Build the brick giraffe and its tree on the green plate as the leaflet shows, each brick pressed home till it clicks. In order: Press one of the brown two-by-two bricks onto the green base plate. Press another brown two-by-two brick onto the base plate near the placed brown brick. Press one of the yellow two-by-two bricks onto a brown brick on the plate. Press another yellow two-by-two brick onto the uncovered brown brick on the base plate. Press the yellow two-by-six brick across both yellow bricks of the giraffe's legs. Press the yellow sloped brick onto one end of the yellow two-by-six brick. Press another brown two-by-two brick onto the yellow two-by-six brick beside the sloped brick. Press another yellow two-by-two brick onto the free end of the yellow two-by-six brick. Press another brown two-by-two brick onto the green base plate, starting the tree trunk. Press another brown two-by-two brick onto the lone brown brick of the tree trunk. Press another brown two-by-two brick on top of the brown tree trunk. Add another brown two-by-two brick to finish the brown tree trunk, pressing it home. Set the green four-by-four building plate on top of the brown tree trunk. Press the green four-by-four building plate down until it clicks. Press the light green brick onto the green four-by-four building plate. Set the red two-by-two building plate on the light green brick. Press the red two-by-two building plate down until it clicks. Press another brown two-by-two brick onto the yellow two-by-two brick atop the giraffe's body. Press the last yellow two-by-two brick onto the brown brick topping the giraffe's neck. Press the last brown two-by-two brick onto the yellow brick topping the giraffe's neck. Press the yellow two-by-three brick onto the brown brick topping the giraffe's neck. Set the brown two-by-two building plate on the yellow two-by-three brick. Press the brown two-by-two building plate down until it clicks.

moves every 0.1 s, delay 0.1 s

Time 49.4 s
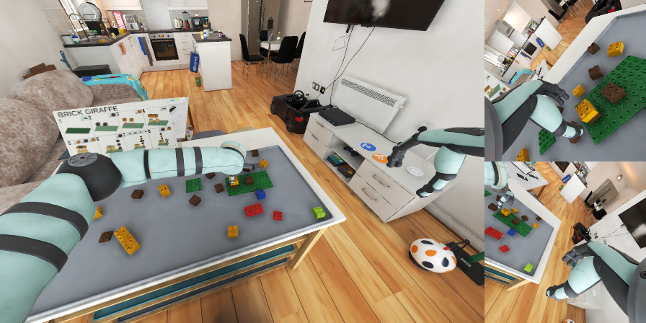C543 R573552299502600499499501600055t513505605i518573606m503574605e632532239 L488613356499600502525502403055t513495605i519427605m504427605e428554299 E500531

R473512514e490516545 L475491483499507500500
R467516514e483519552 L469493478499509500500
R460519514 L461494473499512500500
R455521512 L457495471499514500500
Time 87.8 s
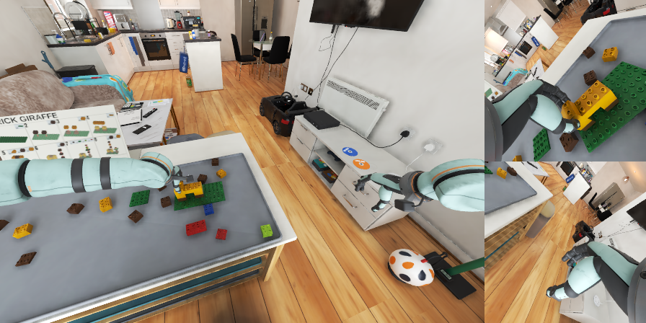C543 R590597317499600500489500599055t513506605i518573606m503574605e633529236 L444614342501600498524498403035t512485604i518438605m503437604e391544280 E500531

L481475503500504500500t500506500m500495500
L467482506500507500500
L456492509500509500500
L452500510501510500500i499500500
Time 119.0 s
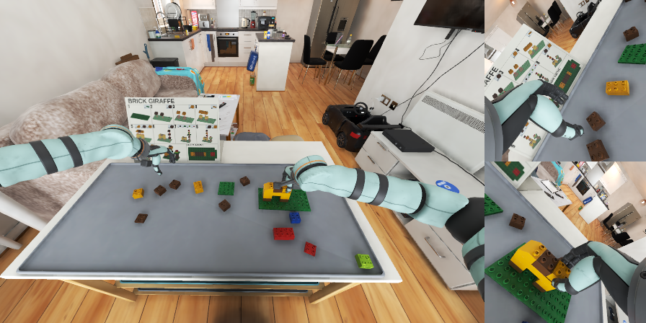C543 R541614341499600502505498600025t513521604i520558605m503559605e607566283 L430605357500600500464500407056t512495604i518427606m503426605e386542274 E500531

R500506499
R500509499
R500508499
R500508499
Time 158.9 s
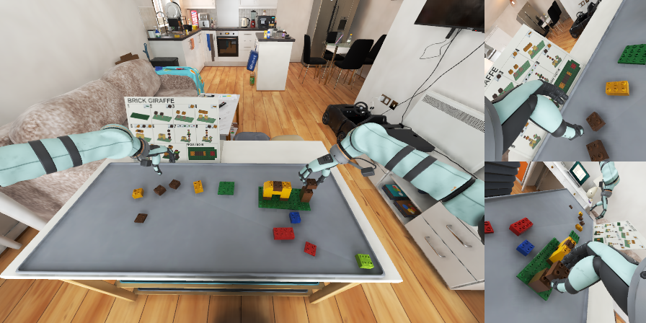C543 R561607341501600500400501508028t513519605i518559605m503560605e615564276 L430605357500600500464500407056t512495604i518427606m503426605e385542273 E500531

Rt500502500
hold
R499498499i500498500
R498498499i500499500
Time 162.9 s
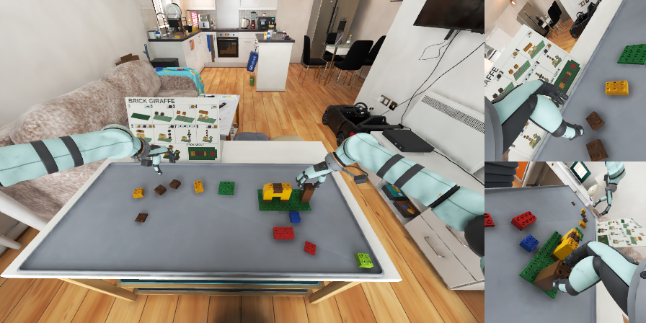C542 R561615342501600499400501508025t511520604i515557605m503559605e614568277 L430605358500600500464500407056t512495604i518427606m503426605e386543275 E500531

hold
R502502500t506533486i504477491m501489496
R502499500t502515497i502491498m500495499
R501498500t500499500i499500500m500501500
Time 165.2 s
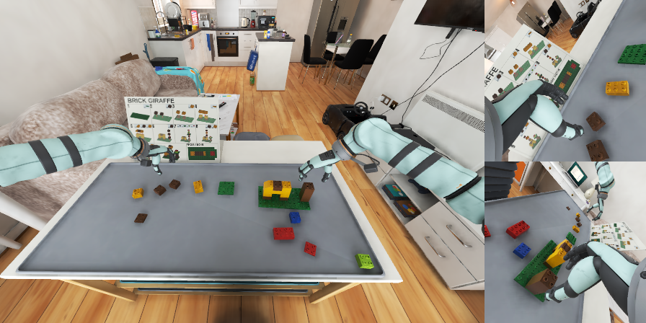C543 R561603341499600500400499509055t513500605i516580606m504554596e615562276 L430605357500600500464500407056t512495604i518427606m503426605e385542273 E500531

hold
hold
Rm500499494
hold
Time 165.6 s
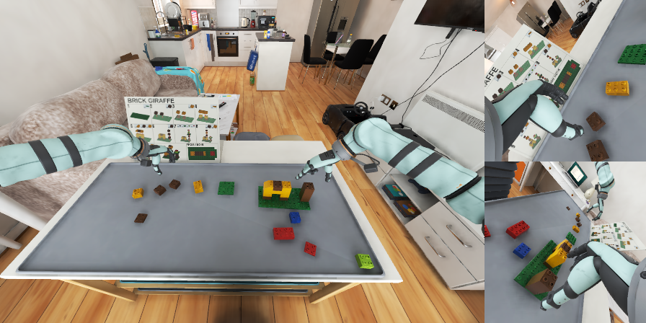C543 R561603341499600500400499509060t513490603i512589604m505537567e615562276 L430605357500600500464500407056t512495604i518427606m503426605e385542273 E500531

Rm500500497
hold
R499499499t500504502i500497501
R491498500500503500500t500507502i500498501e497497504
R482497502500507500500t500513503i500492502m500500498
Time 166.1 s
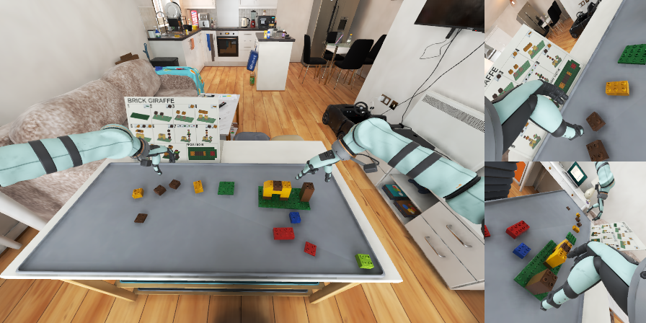C543 R560603341499600500400499509058t513491604i512588604m505537563e615562276 L430605357500600500464500407056t512495604i518427606m503426605e385542273 E500531

R472496504500511500500t500502501i500497501m500500499
R464496505500514500500
R462496505501517500500m500500501
R464496505501518500500
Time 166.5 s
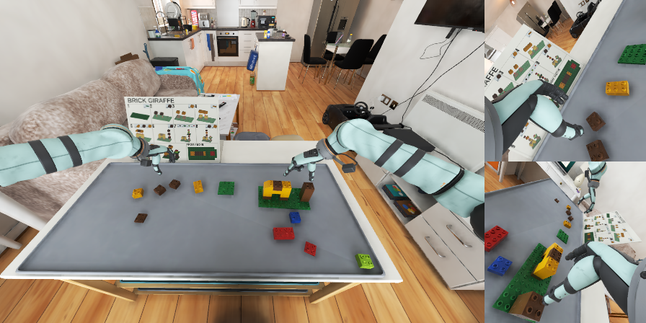C543 R547602343500600500404500527052t512495605i512583606m505537562e612561279 L430605357500600500464500407056t512495604i518427606m503426605e385542273 E500531

R466496505501518500500
R467496505500518500500
R469497504500518500500
R470497504501518500500
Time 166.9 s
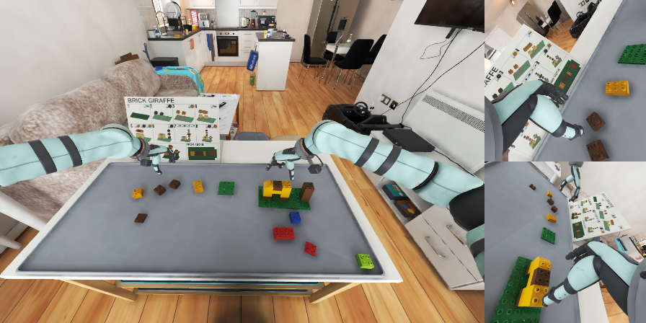C543 R532601346501600500415501553053t513494605i512584605m505537563e606559285 L430605357500600500464500407056t512495604i518427606m503426605e385542273 E500531

R470497504500518501500
R470496503500518501500
R471496504500518500500
R471496504500518500500
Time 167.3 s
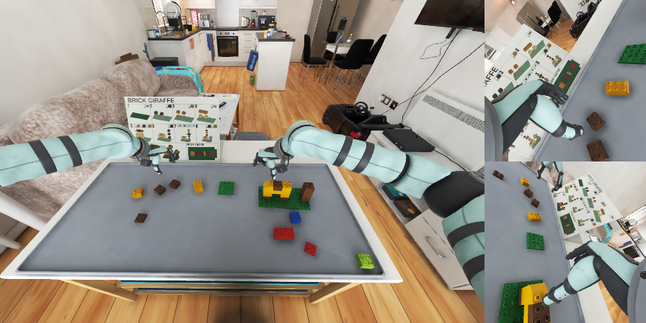C543 R518601348500600500433500574053t513494605i512584605m505537563e598557291 L430605357500600500464500407056t512495604i518427606m503426605e386542273 E500531

R471498504501518500500
R471499504501518500500
R470500504500518500500
R469502504500518500500
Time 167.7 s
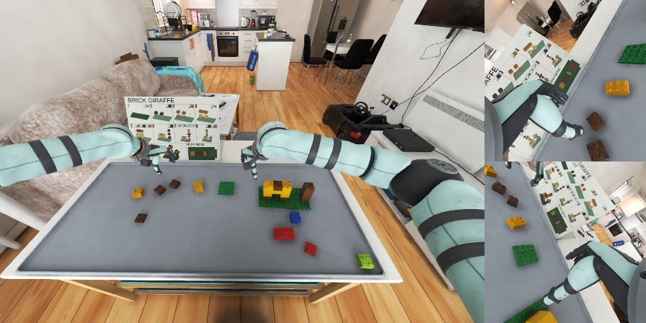C543 R505601350501600500456500590053t513494605i512584605m505537563e585556297 L430605357500600500464500407056t512495604i518427606m503426605e386542273 E500531

R469507504501518501500
R470512504501518501500
R473520503500518500500
R478528502500518500500
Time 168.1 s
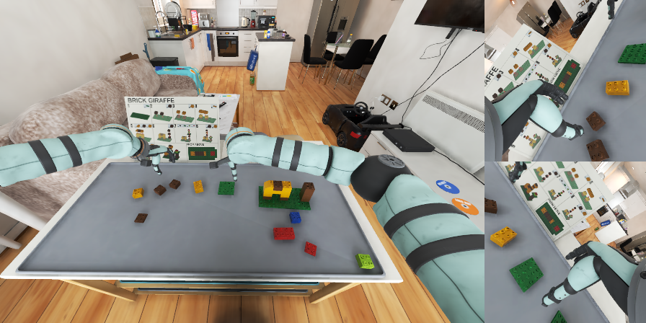C543 R491605353500600500482500598053t513494605i512584605m505537563e567557300 L430605357500600500464500407056t512495604i518427606m503426605e386542273 E500531

R486531501500515500500
R494530500500511500500
R499523499501507501500
R501514499
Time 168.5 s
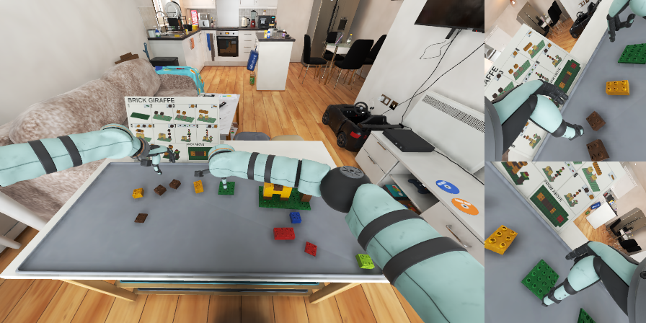C543 R486619354501600499502501600053t513494605i512584605m505537563e553564299 L430605357500600500464500407056t512495604i518427606m503426605e386542273 E500531

R501506498500500500500
R501501498
hold
hold
hold
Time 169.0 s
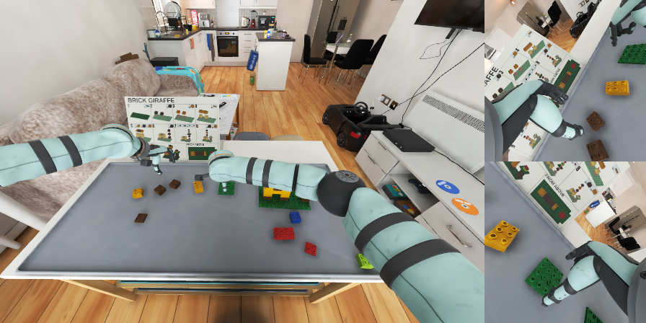C543 R486622354501600500503500600053t513494605i512584605m505537563e552566298 L430605357500600500464500407056t512495604i518427606m503426605e386542273 E500531

hold
R502498499
hold
R502498498
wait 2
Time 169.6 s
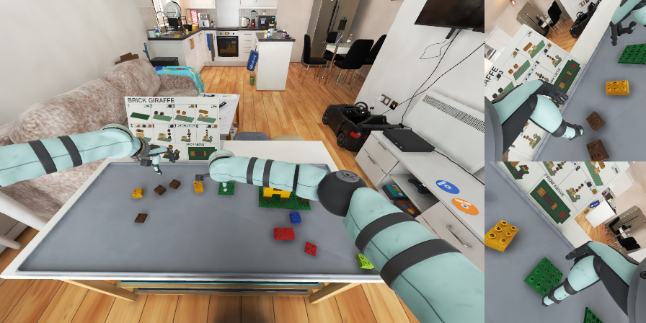C543 R486622354501600500503500600053t513494605i512584605m505537563e553566298 L430605357500600500464500407056t512495604i518427606m503426605e386542273 E500531

hold
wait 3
R500507499
R499517499501500501500
R499520499
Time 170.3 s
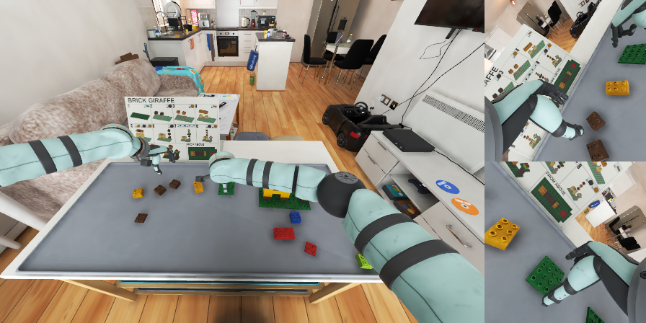C543 R486624354500600500503500600053t513494605i512584605m505537563e552567298 L430605357500600500464500407056t512495604i518427606m503426605e386542273 E500531

R501519499
R501513499
R501508499
R501503499
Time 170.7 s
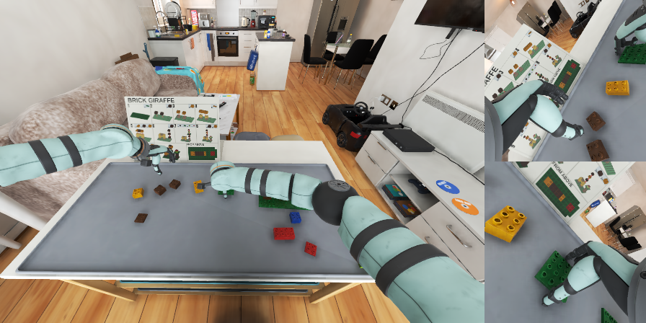C543 R485632354500600500503500600053t513494605i512584605m505537563e551571296 L430605357500600500464500407056t512495604i518427606m503426605e386542273 E500531

hold
hold
Rt500502500i500498500
Rt500509502i500492502m500500499
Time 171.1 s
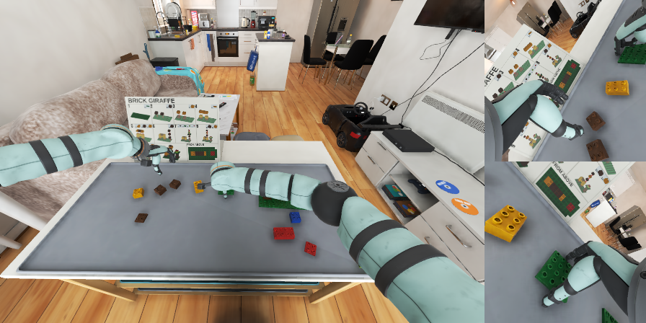C543 R485632354500600500503500600054t512494604i512584605m505537563e550572297 L430605357500600500464500407056t512495604i518427606m503426605e386542274 E500531

Rt501519503i501482503m500500497
Rt501527502i501474502
Rt501526501m500500497
Rt501521500i501480500m500500497
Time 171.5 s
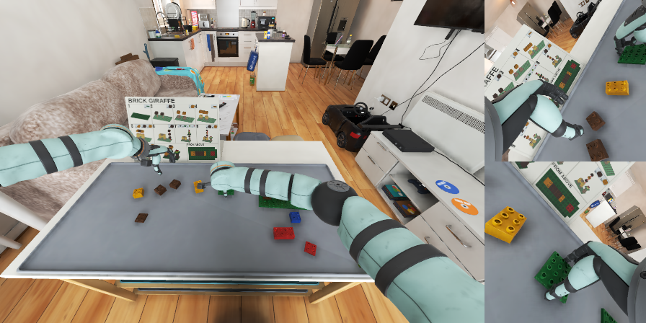C543 R485632355500600501503499600040t512503606i512575607m505537560e550572297 L430605357500600500464500407056t512495604i518427606m503426605e386542274 E500531

Ri502482500
Rt501517500i502484500m500500497
Rt501515500i501486500
Rt501517500i501484500m500500497
Rt501520500i502482500
Rt501521499m500500498
Rm500501498
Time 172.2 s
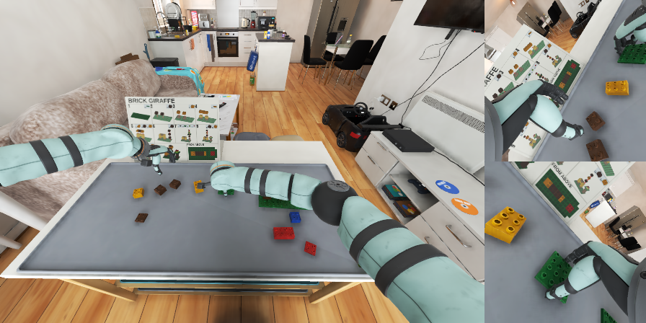C543 R485631355500600501503499600040t512503606i512574607m505537555e550572297 L430605357500600500464500407056t512495604i518427606m503426605e386542274 E500531

Ri502481499
hold
hold
R501497498e500495501
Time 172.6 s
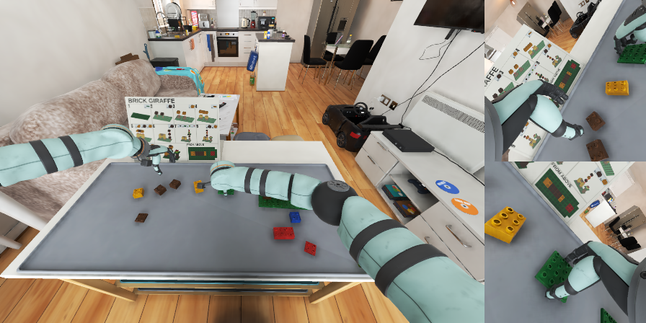C543 R485631355500600501503499600040t513503606i513574607m505538553e550572297 L430605357500600500464500407056t512495604i518427606m503426605e386542274 E500531

R502487498
R505472499t501521499i501480499
R508461497
R517458495
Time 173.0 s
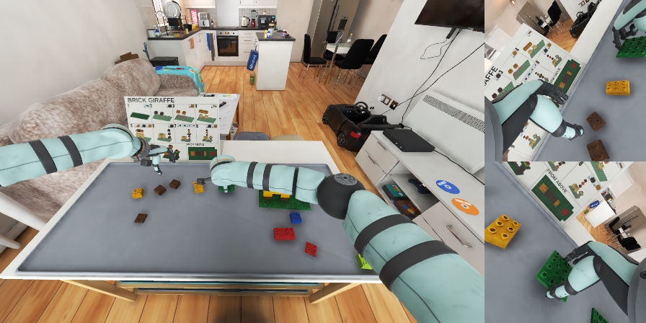C543 R486624354500600500503500600039t513504606i513574607m505538553e553568298 L430605357500600500464500407056t512495604i518427606m503426605e386542273 E500531

R527459493
R536465492
R542473492e542483499
R546480491
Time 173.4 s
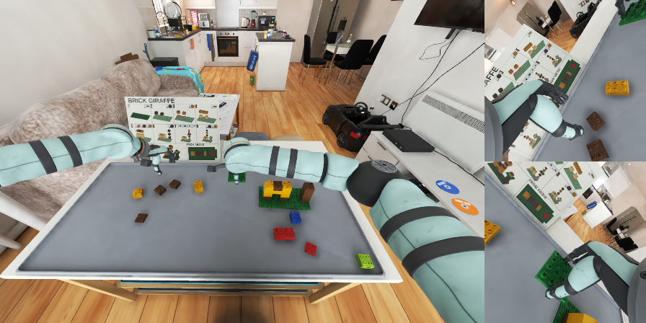C543 R499608351499600501503499600039t513504606i513574607m505538553e566560300 L430605357500600500464500407056t512495604i518427606m503426605e386542273 E500531

R549486490
R550489490
R550491490
R550492490500499500500
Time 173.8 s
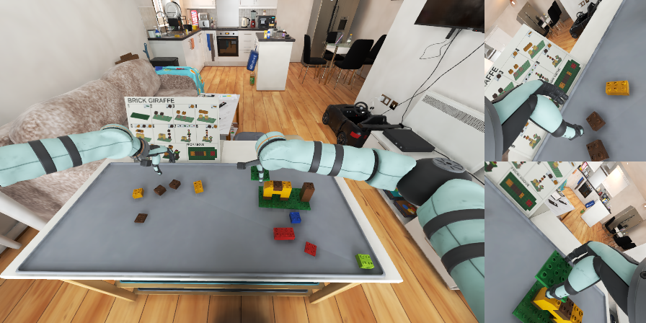C543 R520602348499600501503499600039t513504606i513574607m505538553e587555296 L430605357500600500464500407056t512495604i518427606m503426605e386542273 E500531

R551493490
R550493490
R549494490
R548495490
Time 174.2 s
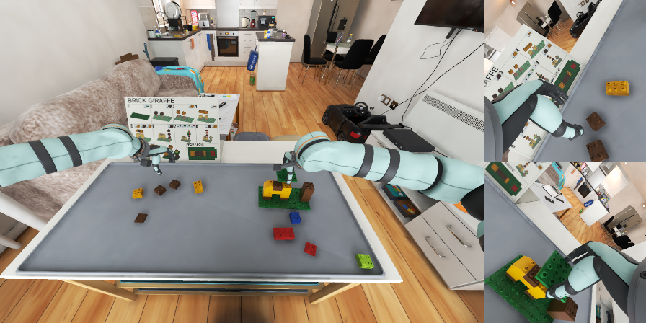C543 R541599344499600501502499600039t513504606i513574607m505538553e606552286 L430605357500600500464500407056t512495604i518427606m503426605e385542273 E500531

R545498491
R536503492
R525509494
R513511497t502521499
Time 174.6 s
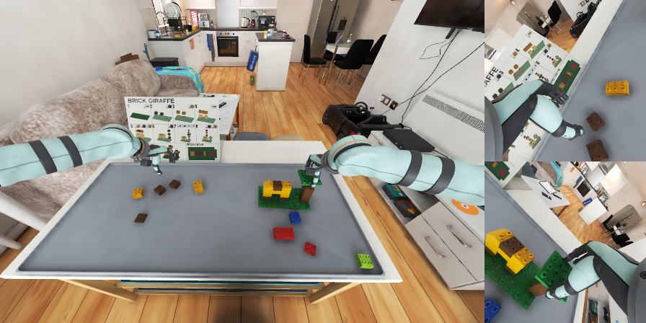C543 R559600340499600501502499600039t513504606i513574607m505538553e619549274 L430605357500600500464500407056t512495604i518427606m503426605e385542273 E500531

R504510499
hold
R500500499
hold
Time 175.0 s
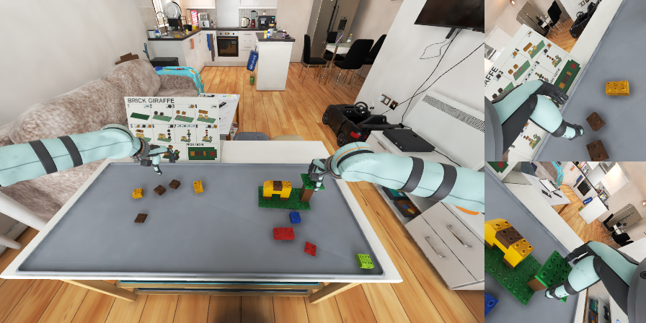C543 R561604340499600501502499600039t513504606i513574607m505538553e621551271 L430605357500600500464500407056t512495604i518427606m503426605e386542273 E500531

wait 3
R499499500
R498499500e498498503
hold
hold
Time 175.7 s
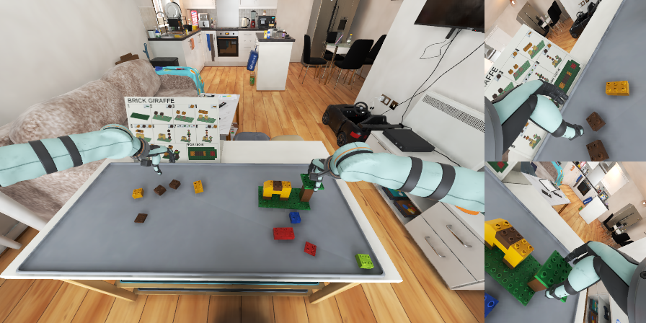C543 R561604340499600501502499600039t513504606i513574607m505538553e620550272 L430605357500600500464500407056t512495604i518427606m503426605e385542273 E500531

hold
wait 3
R501502500500502499500
R501506501500503498500
R501508502499503498500
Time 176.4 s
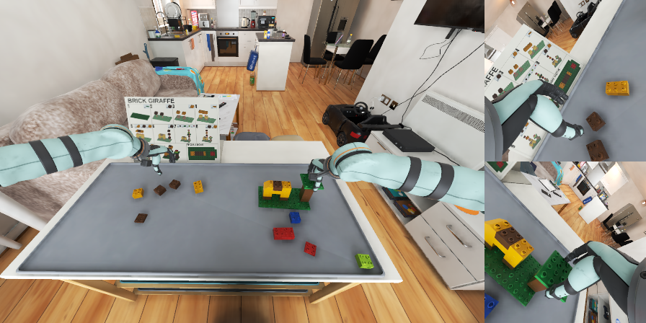C543 R561605341500600501503499600039t513504606i513574607m505538553e620550272 L430605357500600500464500407056t512495604i518427606m503426605e386542273 E500531

R501508501
R501506500500501499500
R500505499
R500504499
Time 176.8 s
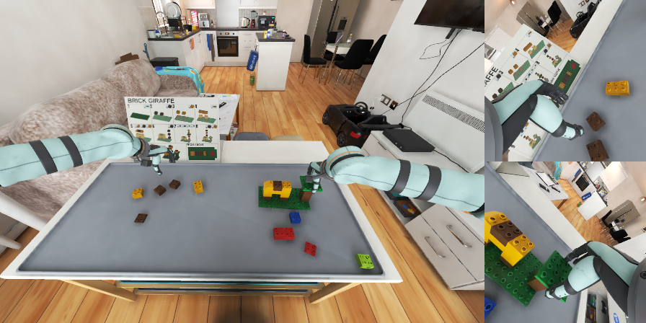C543 R561609341502600500506500600039t513504606i513574607m505538553e619552274 L430605357500600500464500407056t512495604i518427606m503426605e386542273 E500531

R500503499
R500502499
R500502499
R500502499
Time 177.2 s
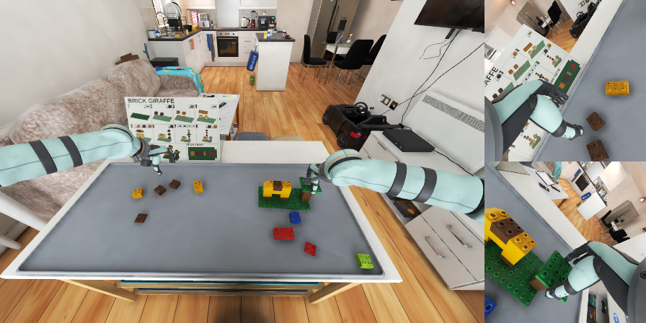C543 R561610342503600500506500600039t513504606i513574607m505538553e619553274 L430605357500600500464500407056t512495604i518427606m503426605e386542273 E500531

hold
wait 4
R500498499
R500495499
hold
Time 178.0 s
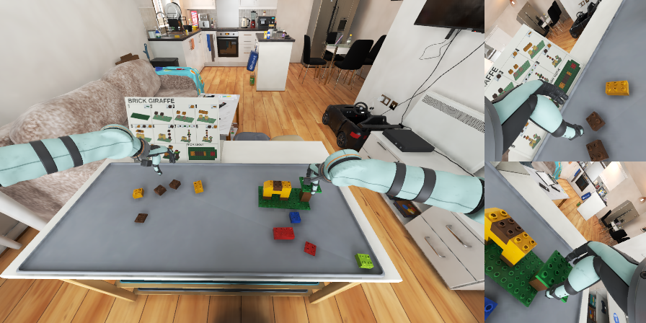C543 R561610342503600500506500600039t513504606i513574607m505538553e619553274 L430605357500600500464500407056t512495604i518427606m503426605e386542274 E500531

hold
hold
hold
R500500499
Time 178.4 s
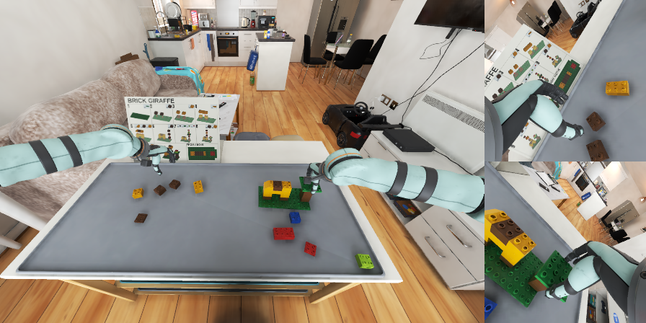C543 R561610341503600500506500600039t513504606i513574607m505538553e619553274 L430605357500600500464500407056t512495604i518427606m503426605e386542273 E500531

R500501499
R500502499
R500502499
hold
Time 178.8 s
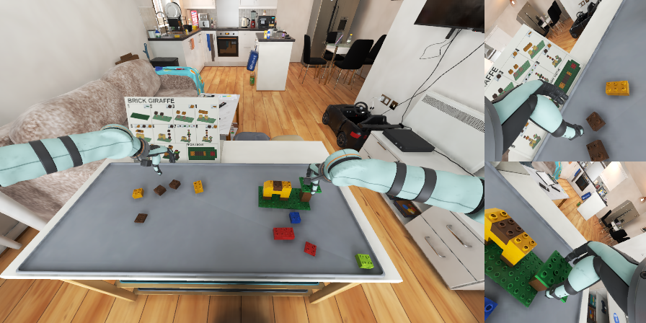C543 R561611341503600500506500600039t513504606i513574607m505538553e619554274 L430605357500600500464500407056t512495604i518427606m503426605e386542273 E500531

R500501499
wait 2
R500500499t501515500i501485500
R500499499t500505500i500495500
Rt500499500i500501500
R500498499t500499500i500501500
Rt500498501i500502501
R500497499t500498500i500502500
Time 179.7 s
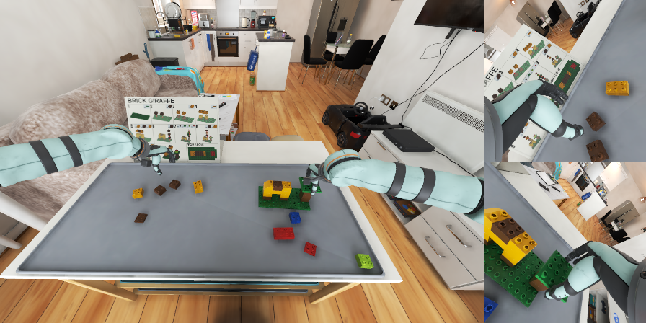C543 R561611341503600500506500600042t513502606i513576607m505538553e618554274 L430605357500600500464500407056t512495604i518427606m503426605e386542273 E500531

R500493499t500494499i500506499m500500501
R500489499500500501500t500492498i500508498m500499505
R500486499t500491498i500508498m500498506
R500484499500500501500i500506498m500499506
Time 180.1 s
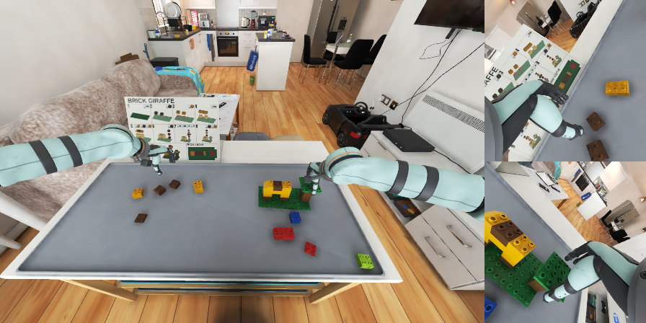C543 R561608341502600500506500600050t513497605i513582606m505537554e619552274 L430605357500600500464500407056t512495604i518427606m503426605e386542273 E500531

R500486499500500501500t500496499i500504499m500500505
R501490499500500501500
R501494499500500501500
Rt500499500m500500501
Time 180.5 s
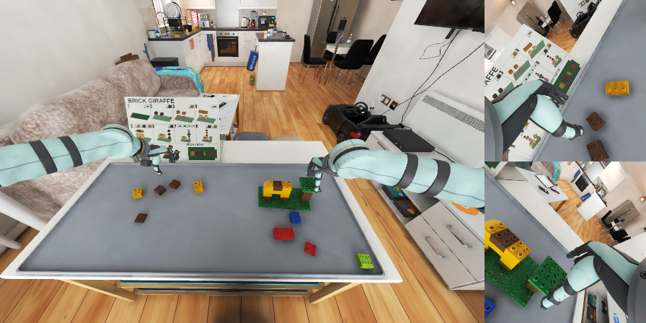C543 R561603341500600500506500600059t513491604i513589604m505536561e619550273 L430605357500600500464500407056t512495604i518427606m503426605e386542273 E500531

hold
Rt500499500
Ri500501500
Rt515509502i501506498m500500505
Rt540532497i504517492m499508526
Rt550558483i507525485m497544543
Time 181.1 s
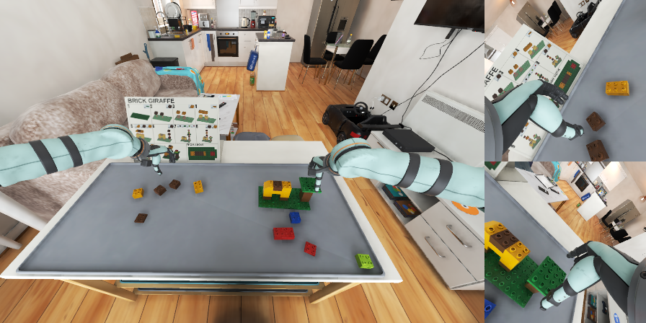C543 R561603341500600500506500600059t516491604i513589604m505536563e620550273 L430605357500600500464500407056t512495604i518427606m503426605e386542273 E500531

Rt533574466i508527479m498581526
Rt498571461i506517485m500581500
Rt482547473
Rt484521488i502502497
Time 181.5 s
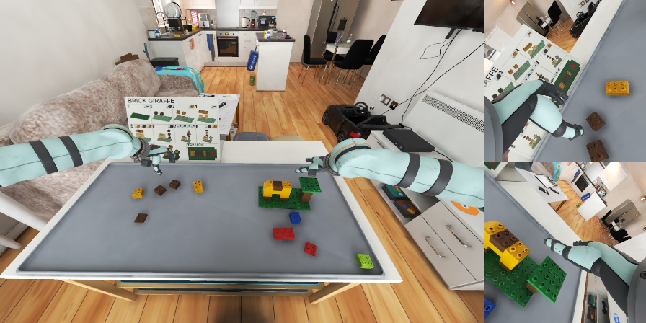C543 R561603341500600500506500600035t566564576i521617585m503606602e619550273 L430605357500600500464500407056t512495604i518427606m503426605e386542273 E500531

Rt494502501i498492507m500502499
Rt496489508i493467521m499470515
Rt490477511i492441522m500428505
Rt480467506i495437511m501420475
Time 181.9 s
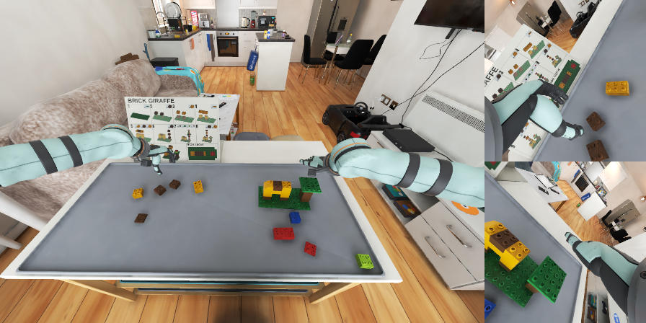C543 R561603341500600500506500600018t550582567i519607594m504618595e619550273 L430605357500600500464500407056t512495604i518427606m503426605e385542273 E500531

Rt473463496i499454500m502444460
Rt480474494
Rt488484495i501490497m501496488
Ri500497499m500499495
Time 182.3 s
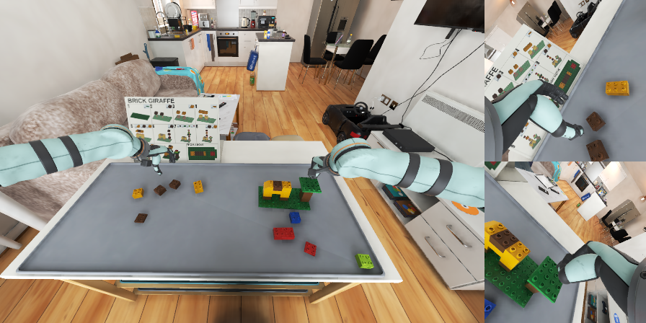C543 R561603341500600500506500600000t524545570i514544606m505537568e619550273 L430605357500600500464500407056t512495604i518427606m503426605e386542273 E500531

R500499499t497496499i500498500m500500496
R501504499t498498499m500500497
R501509498
R501510498
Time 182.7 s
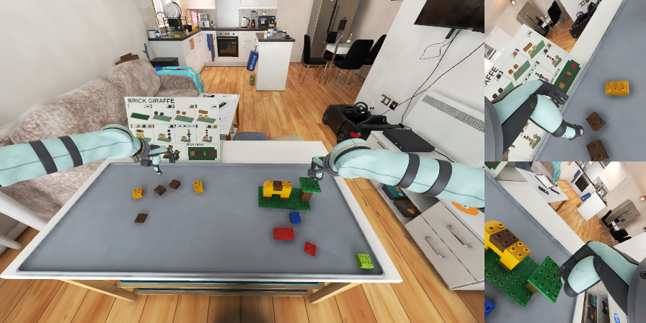C543 R561604341500600500506500600000t519538568i514541605m505537563e620550273 L430605357500600500464500407056t512495604i518427606m503426605e386542273 E500531

R501510499
R500508499
R500506499
R500506499
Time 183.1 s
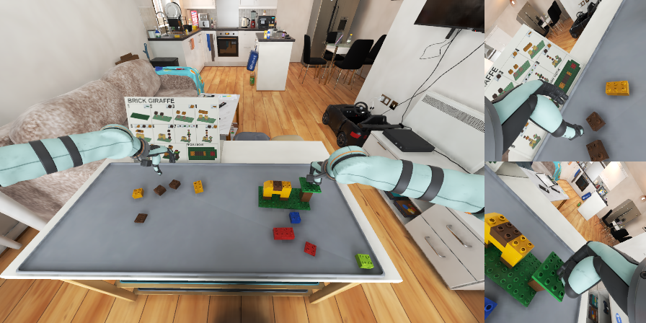C543 R562609341500600500506500600000t518537567i514540605m505537562e619553273 L430605357500600500464500407056t512495604i518427606m503426605e385542273 E500531

R501508499
R501509500500500500500
R501511500
hold
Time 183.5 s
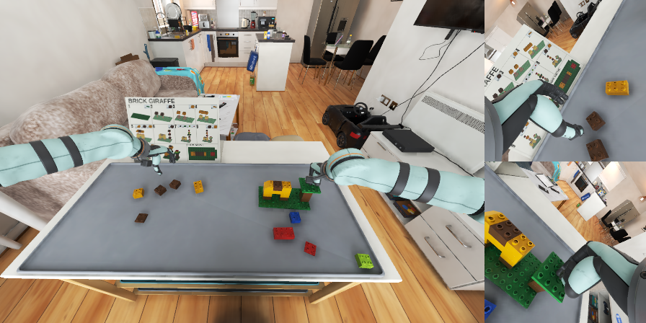C543 R562610343500600501506499600000t518537567i515538604m505537562e619554274 L430605357500600500464500407056t512495604i518427606m503426605e386542274 E500531

R500511498
R500509497i499505502
R500506496
R499503495i499506502
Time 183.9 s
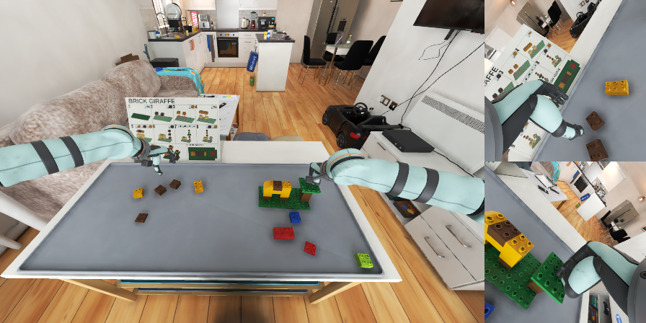C542 R562610343500600501506499600000t518537567i515537604m505537562e619554274 L430605358500600500464500407056t512495604i518427606m503426605e386543274 E500531

R499500495i499506502
R500494497i499506502
R500487498
R500482498i500501500
